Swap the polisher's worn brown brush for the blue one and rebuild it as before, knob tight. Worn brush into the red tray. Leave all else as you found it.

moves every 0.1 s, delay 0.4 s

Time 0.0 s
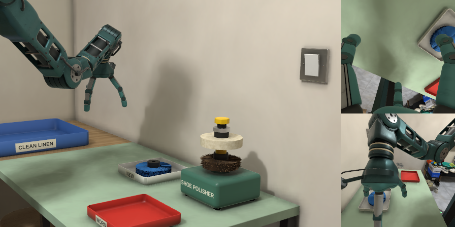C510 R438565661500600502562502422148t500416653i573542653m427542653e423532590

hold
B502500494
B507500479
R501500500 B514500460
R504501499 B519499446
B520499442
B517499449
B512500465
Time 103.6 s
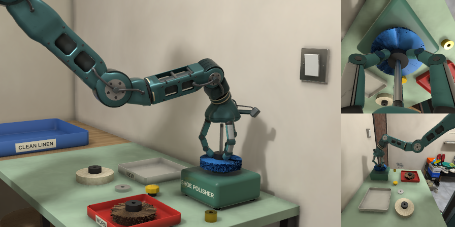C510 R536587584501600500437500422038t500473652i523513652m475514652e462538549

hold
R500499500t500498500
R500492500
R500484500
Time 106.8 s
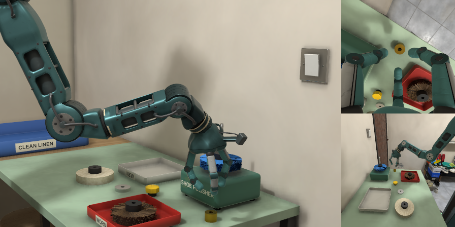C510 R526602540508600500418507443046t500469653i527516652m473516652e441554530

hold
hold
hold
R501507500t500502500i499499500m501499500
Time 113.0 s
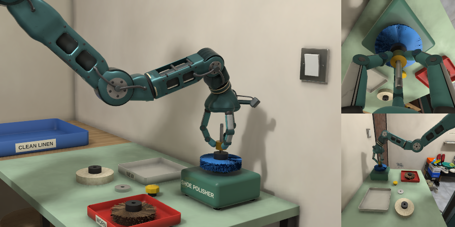C510 R535582584500600500437500423024t500480651i518511651m483510651e463537549

Rt500498500i501501500m499501500
Rt500494500i505503500m494503500
Rt500491500i507504500m492504500
Rt500493501i506503501m494504501
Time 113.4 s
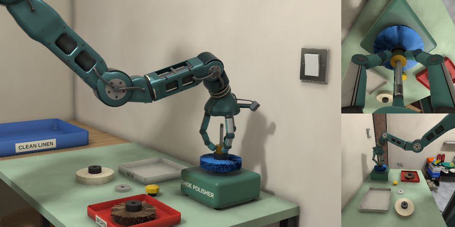C510 R535583584500600500437500422028t500478651i520512651m481511651e463537549

R500499500m496502501
R500493500
R500484500
R500474500
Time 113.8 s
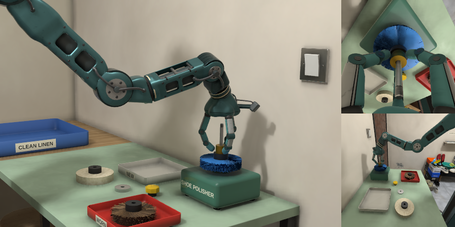C510 R535583584500600500437500422042t500471651i525515652m475514652e463537549

R500465500
R500460500
R500460500t500499500m499501500
R497461501t500495500i505503500m495503500
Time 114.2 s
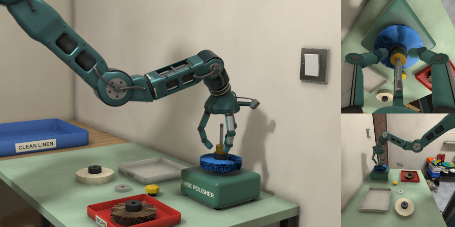C510 R535579584500600500437500422046t500469652i527516652m473516652e464536550

R492463503501499500500
R478474509503496498500t500496500i504502500
R462490515505493496500
R450502519506490495500
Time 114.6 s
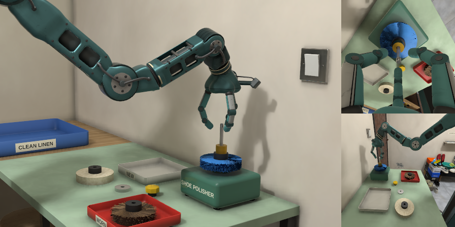C510 R535563584501600500437500422047t500468652i527516652m472516652e467532551

R447505521507489495500
R447507521507490495500
R447508521507490495500
R447508521507490495500
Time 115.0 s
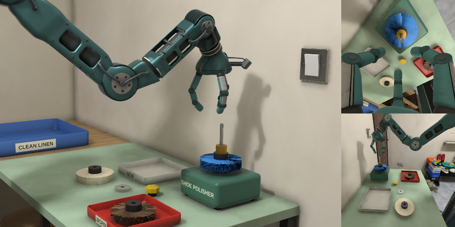C510 R524554588505600505443507418057t500463652i532518652m468518652e460539551

R448507521507490495500
R447507521507489495500
R447507521507489494500
R448507520508490494500
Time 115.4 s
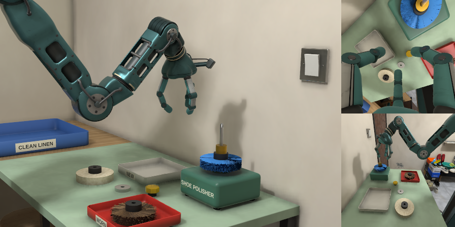C510 R502557597511598517457520412057t500463652i532518652m468518652e443551550

R448507520508490495500
R448509520507489495500
R449512520507489494500
R451518519508489494500
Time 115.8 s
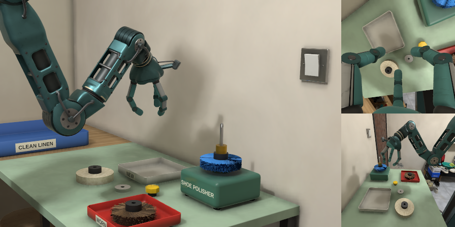C510 R480560605516594529473532409057t500463652i532518652m468518652e425558544

R454525518509488494500
R462529515504490496500
R472530512495494501500
R481529510487497505500
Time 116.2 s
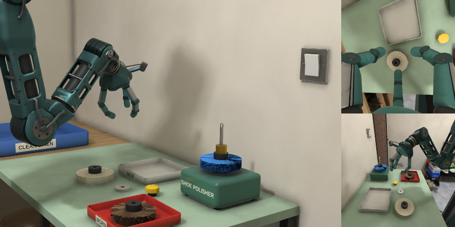C510 R458564614519589541490543410057t500463652i532518652m468518652e409562534

R487531509484499507500
R491534507482500508500
R493536505482500508500
R496536503483500507500
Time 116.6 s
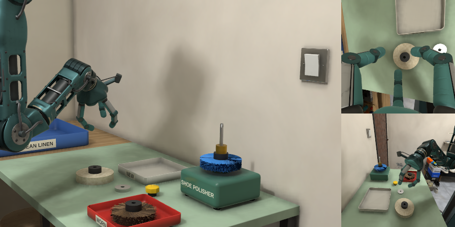C510 R443575619516589543502543410057t500463652i532518652m468518652e405562529

R499537501484500506500
R500532501486500505500
R500524501490500504500
R500514501494500502500
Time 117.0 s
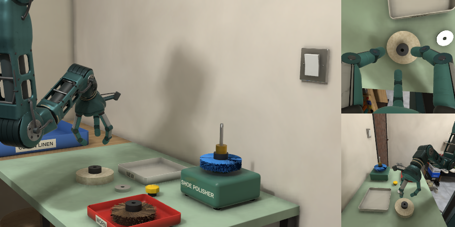C510 R439590621507598519499519402057t500463652i532518652m468518652e410561538

R500505500498500501500
hold
hold
R501501500i499500500
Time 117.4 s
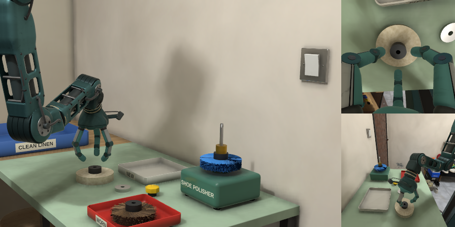C510 R439603621500600501498501400057t500463652i532518652m468518652e413560544

R501508500t500502499i497498499m503498499
R500514500t500509498i489494497m511494497
R500517500t500504500i496498500m504498500
R500515500t500507501i497499501m506497501
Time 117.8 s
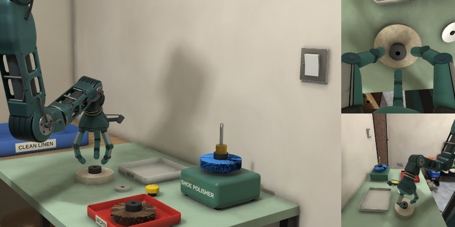C510 R439603621500600500498500400057t500463652i532518652m468518652e413560545

R500509500t500502502i499499502m501499502
R500503500500499500500t500504501i497498501m503498501
Rt500504500i496498500m503498500
Rt500511496i488493495m512493495
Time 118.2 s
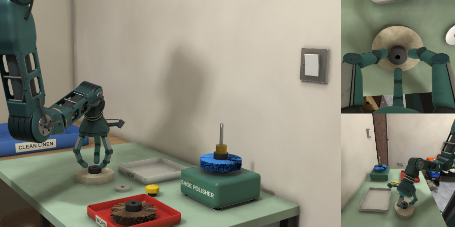C510 R439609621500600500498500400044t500469652i526515651m474515651e412560544

Rt500515494i483490491m519489491
hold
R500498500t500512495i486492494m515491493
R500490500t500511496i488493495m514492494
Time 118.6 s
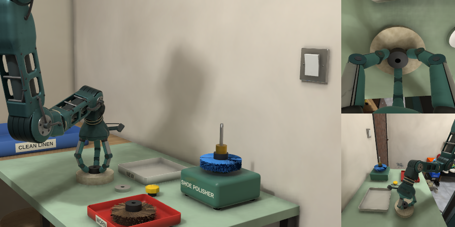C510 R439610621500600500499500400038t500473653i523513653m476514653e412560544

R500480500t500510496m513492494
R500466500i489494495
R501455500m512493494
R503448499t500511496i488493495m514492494
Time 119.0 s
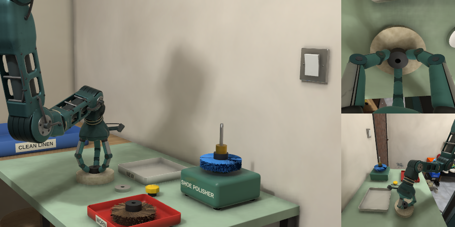C510 R439610621500600499499499400035t500474652i522513652m478513652e412560544

R506446498t500512495i486492494m516491493
R512447495t500514494i484491492m517490491
R518449493500501500500
R527455489500504500500m517490492
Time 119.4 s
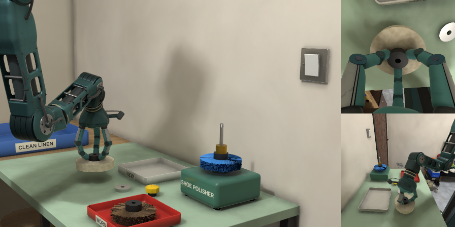C510 R439595621500600500499500400035t500474652i522513652m478513652e414559548

R534461486499508500500t500514494i483491492m518490491
R541469483499511500500t500515494
R545476481500512500500
R548482480500511500500m518489491
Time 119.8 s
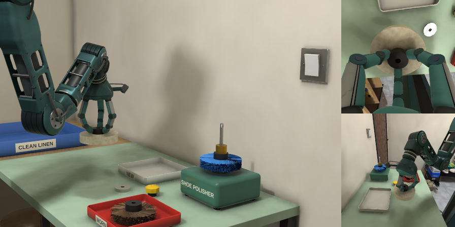C510 R445573619500600501498501400034t500474652i522513652m478513652e421556556

R549487479499510500500
R550489479499510500500
R550490479500511500500
R550490479500511499500
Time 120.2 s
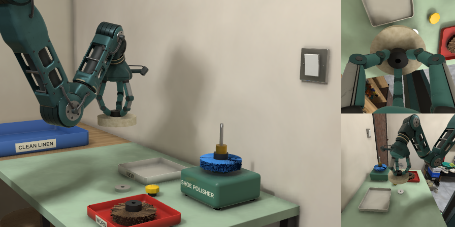C510 R462561612500600501483501402034t500474652i522513652m478513652e433552560

R550490479500510499500
R550490480500510499500
R550490480500510499500
R550490479500510500500
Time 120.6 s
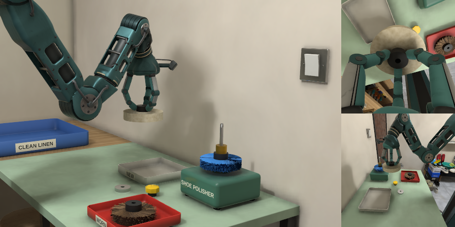C510 R484556604499600500468500405034t500474652i522513652m478513652e445547559

R550490479500510500500
R550490479500510499500
R549491479500511499500
R546496481500510499500
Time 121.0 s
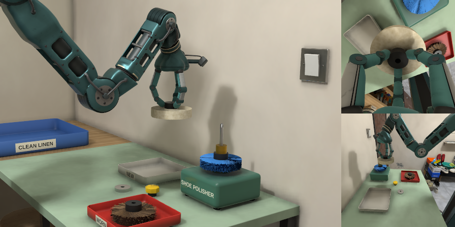C510 R505553596500600500455500411034t500474652i522513652m478513652e457540557

R540503483500509499500
R526511489
R511515496500502499500
R502512500
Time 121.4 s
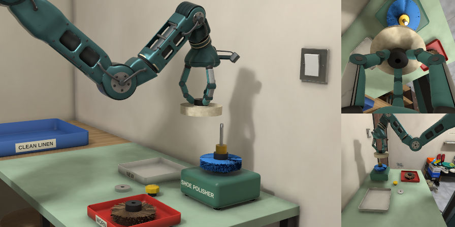C510 R526549587499600500442500419034t500474652i522513652m478513652e468530553

hold
hold
hold
hold
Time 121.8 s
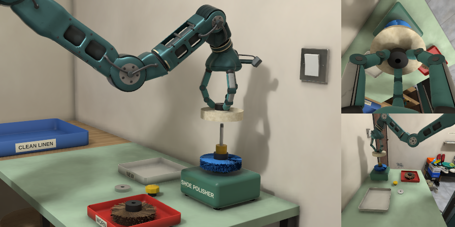C510 R535554584499600500436500423034t500474652i522513652m478513652e470529552

R499501500
R499503500
R499505500
R500505500
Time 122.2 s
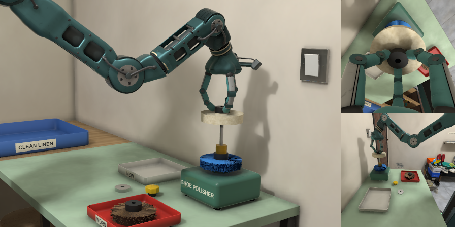C510 R535554584500600500437500423034t500474652i522513652m478513652e470529552

R500505500
R500505500
hold
hold
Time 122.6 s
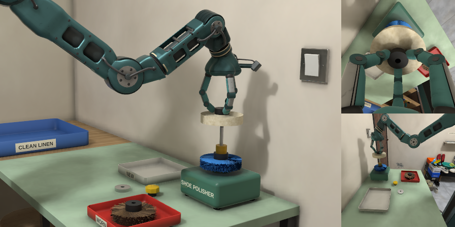C510 R535556584500600500437500423034t500474652i522513652m478513652e469530551

hold
hold
R500509500
R500519500
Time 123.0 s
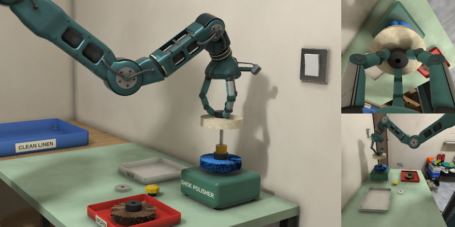C510 R535557584500600500437500423034t500474652i522513652m478513652e469531551

R499527500
R500528500
R500524500
R500517500t500511496i488493495m514492494
R500509500t500504499i496498499m505497499
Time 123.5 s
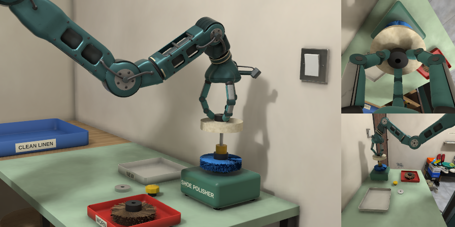C510 R535562584500600500437500423034t500474652i522513652m478513652e467533551

R499503500500499500500t500499500i501500500m499500500
Rt500499500
Rt500498500i501501500m499501500
Rt500498500i502501500m498501500
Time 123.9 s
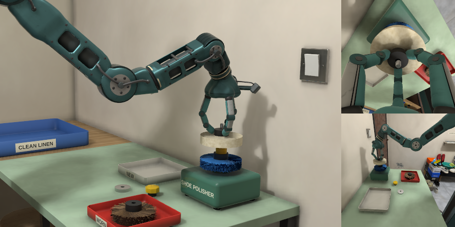C510 R535572584500600500437500423035t500474652i522513652m478513652e465535550

Rt500494500i505503500m495503500
Rt500490500i509505500m492505500
Rt500490500i507504500
Ri504502500
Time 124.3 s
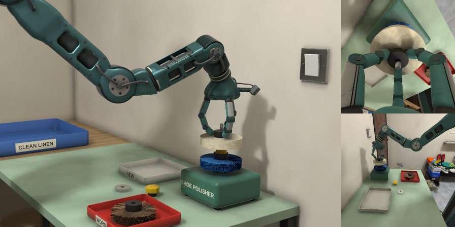C510 R535572584500600500437500422039t500472652i524514652m476514652e465535550

R501495500t500499500
R501486500t500502500
R500475500
R499467499
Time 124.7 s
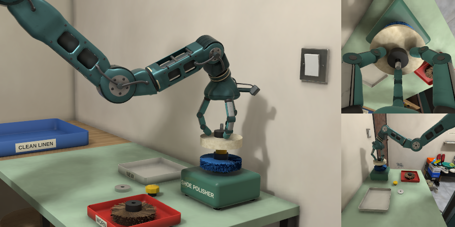C510 R535572584500600500437500422057t500462653i531518652m469518652e465535550

R493465501501499499500t500498500i503502500m497502500
R482470503502498497500
R466483506504496494500m498501500
R453497509507495492500t500499500
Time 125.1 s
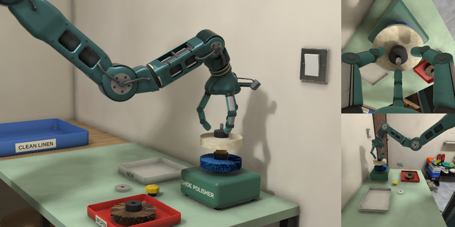C510 R535565584500600500437500422057t500463652i532518652m468518652e467533551

R445507511508494491500
R442511511508493491500
R443511510508493491500
R443511510508493491500
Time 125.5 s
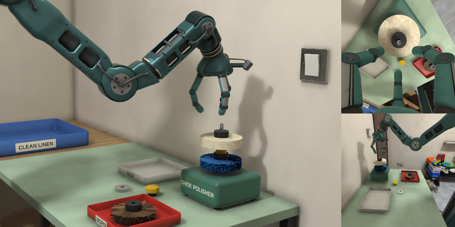C510 R526555585507600505441508420063t500461653i535520652m466520652e459540550

R444512511508493491500
R445514511509493490500
R446519510510492489500
R449526509510492489500
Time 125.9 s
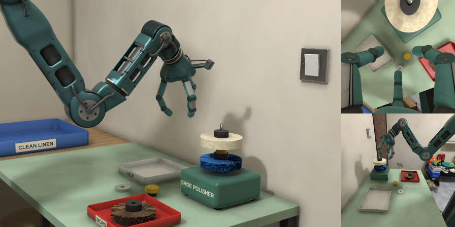C510 R502558590519596518451525417063t500460653i535520652m466520652e437555544

R456531507506493492500
R466534506499496500500
R477536506492498507500
R485539506488499512500
